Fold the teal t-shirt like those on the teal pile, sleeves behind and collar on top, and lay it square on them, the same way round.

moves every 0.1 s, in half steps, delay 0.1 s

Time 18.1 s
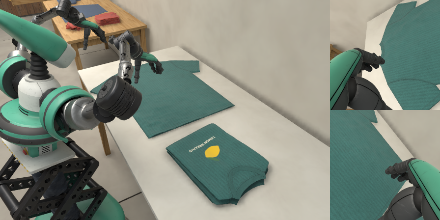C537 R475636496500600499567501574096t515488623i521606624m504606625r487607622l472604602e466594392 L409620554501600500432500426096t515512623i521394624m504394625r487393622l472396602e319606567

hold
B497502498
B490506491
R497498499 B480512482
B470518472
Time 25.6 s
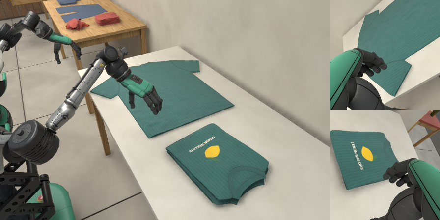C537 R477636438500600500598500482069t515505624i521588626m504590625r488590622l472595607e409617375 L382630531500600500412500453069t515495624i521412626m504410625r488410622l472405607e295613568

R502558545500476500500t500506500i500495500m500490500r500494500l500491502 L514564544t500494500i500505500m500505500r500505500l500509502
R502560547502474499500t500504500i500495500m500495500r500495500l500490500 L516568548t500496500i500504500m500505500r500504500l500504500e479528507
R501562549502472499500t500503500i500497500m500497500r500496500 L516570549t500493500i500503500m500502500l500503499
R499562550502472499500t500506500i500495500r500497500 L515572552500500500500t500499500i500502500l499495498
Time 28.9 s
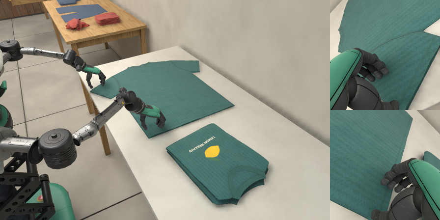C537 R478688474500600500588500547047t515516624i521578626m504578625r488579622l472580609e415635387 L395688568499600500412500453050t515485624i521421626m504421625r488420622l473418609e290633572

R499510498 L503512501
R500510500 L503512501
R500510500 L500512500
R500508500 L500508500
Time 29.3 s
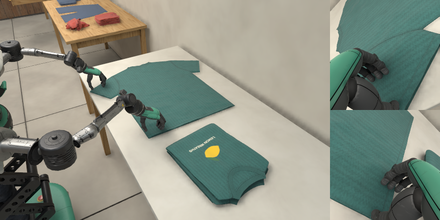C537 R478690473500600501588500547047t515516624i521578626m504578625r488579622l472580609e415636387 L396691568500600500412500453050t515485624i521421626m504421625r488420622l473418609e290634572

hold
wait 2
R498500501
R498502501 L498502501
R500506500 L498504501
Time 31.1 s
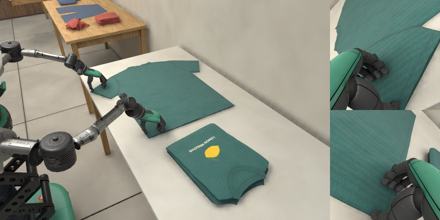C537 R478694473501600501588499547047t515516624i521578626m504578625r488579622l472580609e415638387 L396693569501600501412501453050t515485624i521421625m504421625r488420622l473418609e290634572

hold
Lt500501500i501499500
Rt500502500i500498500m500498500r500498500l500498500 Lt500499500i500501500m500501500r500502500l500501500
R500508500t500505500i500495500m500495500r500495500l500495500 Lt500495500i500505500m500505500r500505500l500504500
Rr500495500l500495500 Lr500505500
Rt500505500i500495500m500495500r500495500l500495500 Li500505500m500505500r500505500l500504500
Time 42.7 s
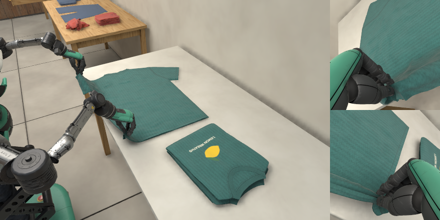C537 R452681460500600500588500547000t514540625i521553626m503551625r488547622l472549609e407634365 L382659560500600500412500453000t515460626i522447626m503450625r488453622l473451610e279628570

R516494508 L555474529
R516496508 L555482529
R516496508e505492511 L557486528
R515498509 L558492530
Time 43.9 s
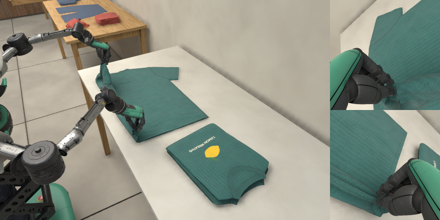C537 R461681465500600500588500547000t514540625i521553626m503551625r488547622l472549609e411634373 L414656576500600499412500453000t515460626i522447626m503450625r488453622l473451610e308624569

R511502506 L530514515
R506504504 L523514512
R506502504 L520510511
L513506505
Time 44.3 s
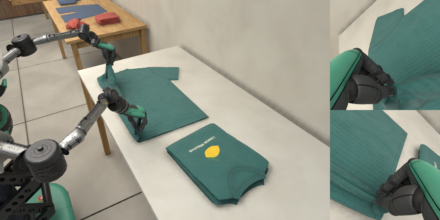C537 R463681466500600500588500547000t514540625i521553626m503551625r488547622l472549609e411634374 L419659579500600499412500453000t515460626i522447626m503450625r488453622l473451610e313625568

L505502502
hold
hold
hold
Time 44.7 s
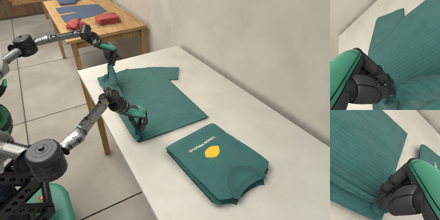C537 R464682466500600500588500547000t514540625i521553626m503551625r488547622l472549609e411634374 L420660580500600500412500453000t515460626i522447626m503450625r488453622l473451610e314625567

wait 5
R499500498
R497500497 L496498500 B501500500
R494500496 L492498497 B503500500
R492500497 L491498495 B505500500
R490500496 L491500495 B506500500
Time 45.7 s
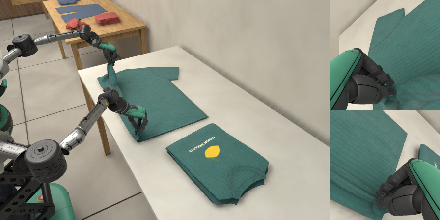C537 R463681466500600500588500547000t514540625i521553626m503551625r488547622l472549609e412634374 L419659579501600500412500453000t515460626i522447626m503450625r488453622l473451610e313625568

R487500495500498500500 L489500494 B508500500
R484498492 L484500492 B509500500
R483498490 L481498491 B510500500
R480500489e493494483 L480500489 B511500500
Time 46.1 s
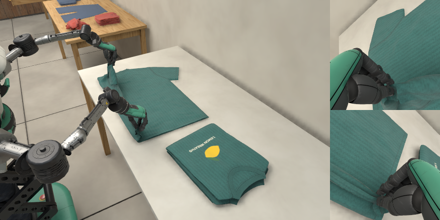C537 R463681466500600500588500547000t514540625i521553626m503551625r488547622l472549609e413634373 L420659580501600500412500453000t515460626i522447626m503450625r488453622l473451610e314625570

R477500488e493492483 L477498488 B512500500
R476500489 L476500489 B514500500
R475500487 L475500487 B515500500
R472498486 L472498486 B516500500
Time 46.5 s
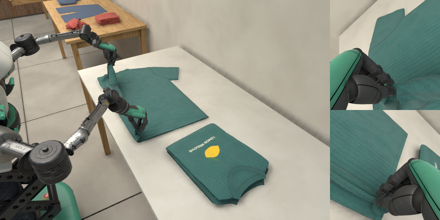C537 R463682466500600500588500547000t514540625i521553626m503551625r488547622l472549609e417633372 L420659580501600500412501453000t515460626i522447626m503450625r488453622l473451610e314626574

R472500486 L471500484 B516500500
R470498485 L470498485e471494503 B516500500
R469498483 L469498483 B517500500
R469500483 L469498483 B518500500
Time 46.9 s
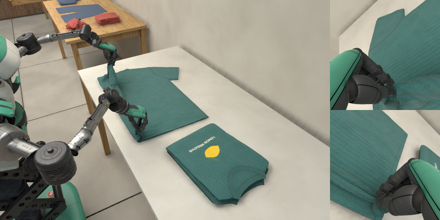C537 R463681466500600500588500547000t514540625i521553626m503551625r488547622l472549609e420633371 L420659580501600500412500453000t515460626i522447626m503450625r488453622l473451610e314625578

R469500483 L469502483499500503500 B518500500
R470500485 L470502485 B518500500
R467500483 L467500483 B518500501
R467498483 L466496482 B518500501
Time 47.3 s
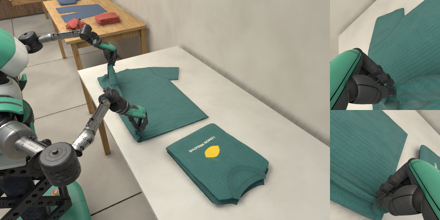C537 R464682466500600500588500547000t514540625i521553626m503551625r488547622l472549609e424633370 L420660580500600500412500453000t515460626i522447626m503450625r488453622l473451610e315626582

R469500483 L469498483 B518500500
R470500485 L470498485 B518500500
R470500485 L471500484 B517500500
R471500484 L471500484 B517500500
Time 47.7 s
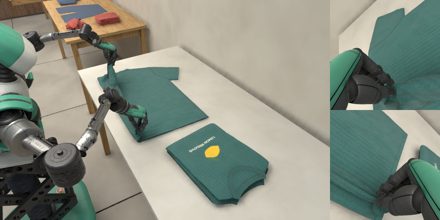C537 R464682466500600500588500547000t514540625i521553626m503551625r488547622l472549609e428634370 L420659580500600500412500453000t515460626i522447626m503450625r488453622l473451610e315627586

R471500484 L471498484 B516500500
R472500486 L472498486 B515500500
R476500489 L475500487 B514500500
R477498488 L476500489 B513500500
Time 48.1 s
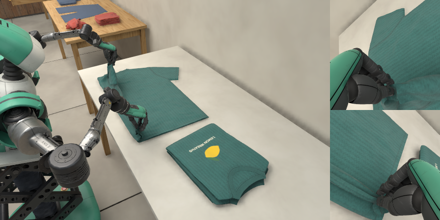C537 R464682466500600500588500547000t514540625i521553626m503551625r488547622l472549609e430634369 L420660580500600500412500453000t515460626i522447626m503450625r488453622l473451610e316628588

R478498490 L478498490 B512500500
R480498489 L481498491 B511500500
R483498490 L483498490 B510500500
R486500493 L485500491 B508500500
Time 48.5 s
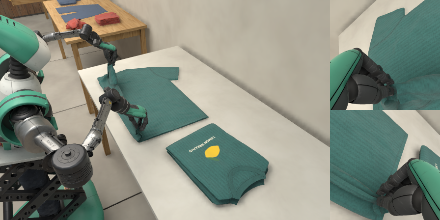C537 R464681466500600500588500547000t514540625i521553626m503551625r488547622l472549609e432634369 L420659580500600500412500453000t515460626i522447626m503450625r488453622l473451610e317629590

R489500494 L488500492 B507500500
R489498494 L489498494 B506500500
R491498495 L492498497 B504500500
B502500500
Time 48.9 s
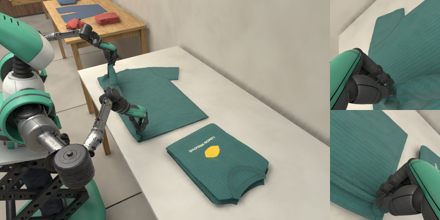C537 R464682466500600500588500547000t514540625i521553626m503551625r488547622l472549609e433634369 L420659580500600500412500453000t515460626i522447626m503450625r488453622l473451610e317629591

L497498499
L497498499
hold
hold
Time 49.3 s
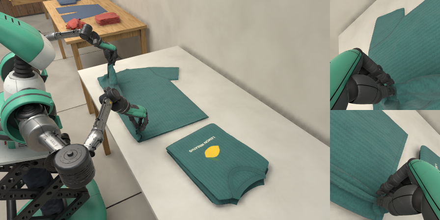C537 R464682466500600500588500547000t514540625i521553626m503551625r488547622l472549609e433634369 L420659580500600499412499453000t515460626i522447626m503450625r488453622l473451610e317629591

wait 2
R503500501498500505500 L505502502498500505500
R505500502495500509500 L513508505495500509500
R508502503493500514500 L519512509493500514500
R509502505492500516500 L523516512492500516500
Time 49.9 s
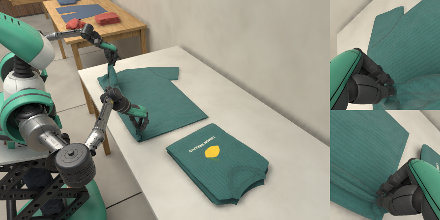C537 R464682467496600498588505547000t514540625i521553626m503551625r488547622l472549609e435634371 L421661581496600497412495453000t515460626i522447626m503450625r488453622l473451610e321628592

R509502507491500519500 L525518513491500519500
R511504506489500520500 L528522514490500522500
R513506505488502523500 L530524514489500524500
R514506507487502525500 L532528515487500525500
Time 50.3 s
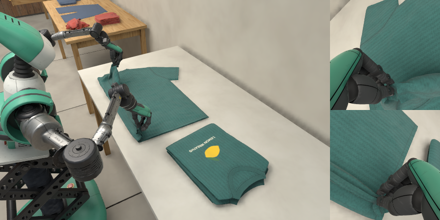C537 R466682467484598492587518547000t514540625i521553626m503551625r488547622l472549609e438634375 L425664583484598491413481454000t515460626i522447626m503450625r488453622l473451610e329628592

R514508507486500528500 L531530517487500525500
R513508505486500528500t505537480 L529534518487500525500
R511510506486500528500 L528536514487500527500
R511508506486500528500 L527538513487500527500
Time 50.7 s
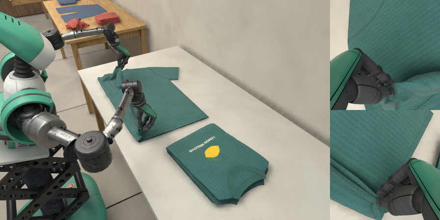C537 R468684468464592481581540543000t514540625i521553626m503551625r488547622l472549609e445634385 L432671586464591481419459457000t515460626i522447626m503450625r488453622l473451610e346628590

R511510506486500528500 L525536513489500524500
R511510506486500528500 L523538514488500523500
R509512505487500525500e519498544 L520536511490500522500e563506475
R509512505488500523500 L519536509489500520500e562506472
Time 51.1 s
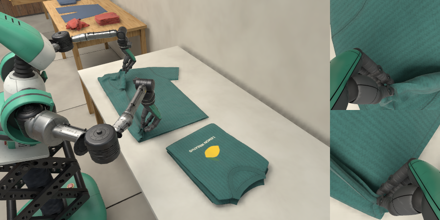C537 R470686469447580472571560538000t515541625i521553626m503551625r488547622l472549609e450634394 L436678588449582473428442462000t515460626i522447626m503450625r488453622l473451610e360630586

R508510503489500520500 L516532508490500517500
R505508502490500517500 L514530507492500516500
R505506502491500515500 L509526507495500513500
R503506503492500512500 L508520503496500510500
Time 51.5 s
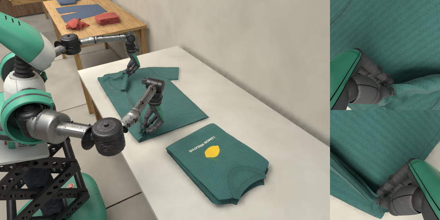C537 R471687470437570467562571533000t515541625i521553626m503551625r488547622l472549609e452635400 L439685590439572468436431466000t515460626i522447626m503450625r488453622l473451610e371632580

R501504502497500508500 L503512503
R500502500499500503500
hold
L499498498
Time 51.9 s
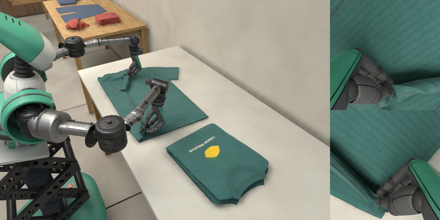C537 R471688470434566465558575531000t515541625i521553626m503551625r488547622l472549609e453635402 L440687590437570466439428467000t515460626i522447626m503450625r488453622l473451610e374633578

hold
hold
Rt505536481i498477489 Lt504461480
Rt503525488i499486494m502497497r499505500l499506501 Lt503473487i498514494m501502498r499495500l498495500
Rt501502497i500503499m501509500r499513500l498512501 Lt501497496i499495500m501489500r499487501l498485501
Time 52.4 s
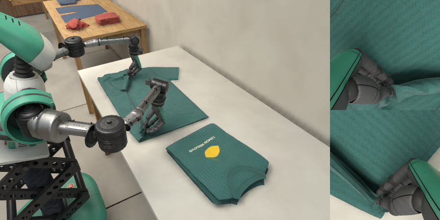C537 R471688470434566465559575531000t515541625i521554627m503552625r487548622l472550610e453635402 L440687590437570467438428467000t515460626i522447627m503450625r487452622l472450610e373633578

Rt500484500i500514499m501514500r499520500l499520501 Lt500514499i499486500m500484501r499476502l499477501
Rt500481500i499516499m500513500r500516500l501518499 Lt500519499i499484499m501486500r500482500l501483500
Rt500481501i499515499m500513500r501511500 Lt499519501i499484499m501487501r501490499l502492499
Rt500493500i500506499m500507500 Lt499508500i499494499m501494500l501497499
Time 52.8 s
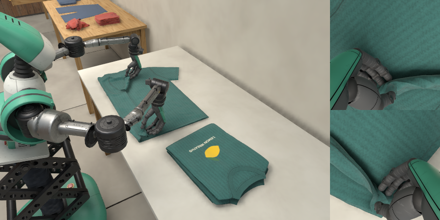C537 R471688470434566465559575531029t515525624i521569625m504567625r487568622l472571609e453635402 L440687590437570467438428467028t515475624i522431626m504433625r487430622l472429610e373633578

Ri500501500 Lt500501500m500497500
Rt500501500
Rm500499500
Ri500499500
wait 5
R503498501t500494500i500506500m500506500r500506500l500506500 L503498501t500506500i500494500m500494500r500493500l500494500
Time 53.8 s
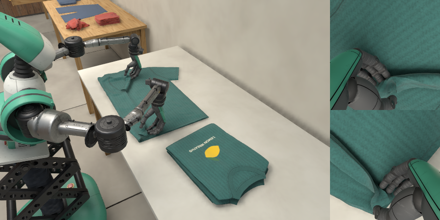C537 R471688470434566465559575531031t515523624i521570625m504570625r488570622l472572609e453635402 L440687590437570467438428467032t515476624i521430625m504430625r487430622l472427610e373633578

R505498502m500507500 L505498502
R509498505l500505500 L509498505
R511498506501500497500 L509498507501500497500
R515498509503500497500 L512496508504500494500
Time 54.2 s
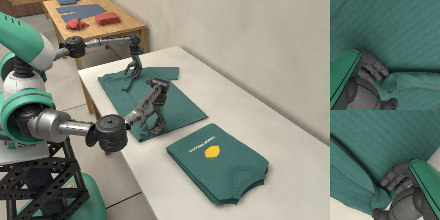C537 R473688471434566465559575531043t515518624i521576625m504576625r487576622l472578609e453635404 L441687591437570467438429467043t515482624i521424625m504424625r487423622l472422610e376633576

R517496510504500494500 L514492507505500491500
R520494511505500491500 L516490508504500490500
R522494510504500490500 L519490509504500490500
R523492512506500489500 L522488510507500486500
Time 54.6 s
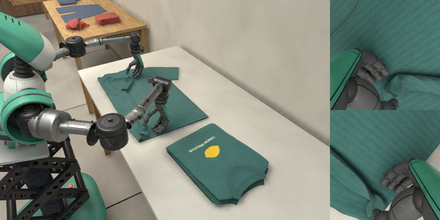C537 R477687473438571467563571533044t515518624i521576625m504576625r487576622l472578609e453635405 L445685593442575469434434465043t515482624i521424625m504424625r487423622l472422610e376632576

R525488513507500486500 L522484510509500485500
R528480514510500483500 L521478513510500483500
R528474514510500478500 L521472513510500478500
R526466515513500475500 L522466510511500476500
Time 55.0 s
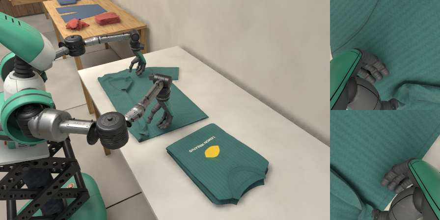C537 R483684476446579472570561537044t515518624i521576625m504576625r487576622l472578609e453633405 L450682596451583474426445461043t515482624i521424625m504424625r487423622l472422610e373631578

R526462515514500472500e495480483 L520464511513500475500
R524462511514500472500 L519464509513500475500
R522464510513500475500 L517466510513500475500
R519470509512500477500 L514472507510500478500
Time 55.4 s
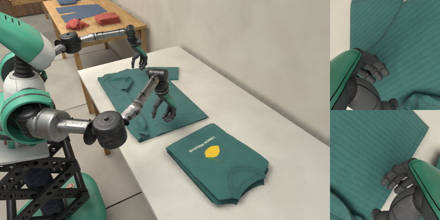C537 R488678479462590480580543542044t515518624i521576625m504576625r487576622l472578609e452630401 L454675598467593482418462457043t515482624i521424625m504424625r487423622l472422610e367628582

R516474508510500483500 L511476506508500484500e480486510
R509484505 L506486504505500491500
R503494501503500497500 L503492501
L500500500
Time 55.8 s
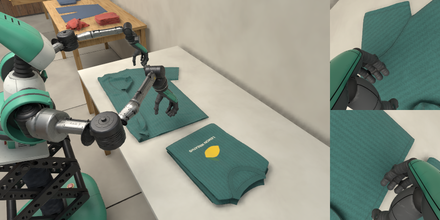C537 R491674481469594484583535544044t515518624i521576625m504576625r487576622l472578609e452629399 L456672599474595486416470455043t515482624i521424625m504424625r487423622l472422610e364626583

hold
hold
R490502496500500496500t500505500i500495500m500496500r500494500l500495500 L491504495501504497500t500495500i500505500m500505500r500506499l500503500
R479504491503500492500 L482508488503508492500
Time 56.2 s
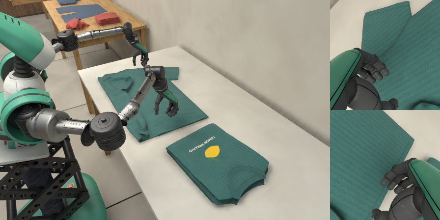C537 R491675480470594485583534544042t515518624i521575625m504576625r487575622l472577609e451630399 L456672599474596487415471456042t515481624i521425625m504425625r487424622l472422610e364626584

R469508487504500490500t500505500i500495500m500496500l500495500 L472512479504514490500i500505500m500505500r500506500l500503500
R463508485508500488500t500501500i500499500m500499500 L468512475505518487500i500501500m500501500l500504500
R458512483508500484500t500507499i500496499m500499500 L463516470505520487500t501489498i500506499m500503499
R455514480508500484500t500501500i500499500m500498500 L459518470505522485500t500501500i501500500m500500501
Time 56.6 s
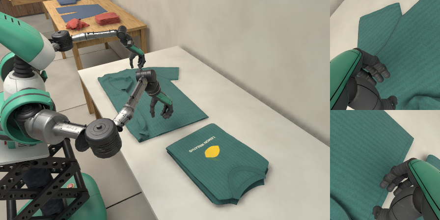C537 R484677478479597489586524546033t515523624i521570625m504572625r488570622l472573609e448631390 L450675595481598493409480465031t515475624i521430625m504429625r487430622l472427610e352629589

R449516478507500482500t500504499i500497500m500499500 L456518467504522483500t500493499i500505499m500503500
R448516479510500483500t501511497i500494499m500497499 L453520466503524481500t499504501i500499500m500500501
R448514479509500481500t500500501i501500500m500500501 L455520465503524481500t500496500i500502500m500501499
R450514480508500484500t500496501i500503500m500499500 L456520467504524483500t500504501i500498501m500499500
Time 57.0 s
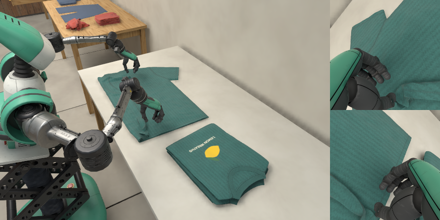C537 R476679474490599495588511546022t516531622i521565625m504570624r488570622l472572609e444633382 L443679589491600498403491478027t515473624i521432625m504431625r487430622l472428610e340632591

R455514482508500484500i500504501m500500501 L459518470502520484500
R461514484507500486500m500499500 L463516474501518487500
R468512485506500489500 L472514479499516487500
R474508489505500491500 L478510483499512492500
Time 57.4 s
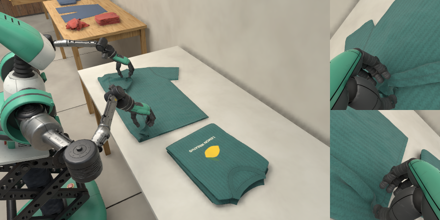C537 R467683470502600501588498547030t515525624i521569625m504570625r488570622l472572609e436635373 L435682583503600501400503493030t515476624i521431626m504430625r487430622l472428610e325635592

R484504494 L487506490498506496500
L497502497499502498500
L500500500
hold
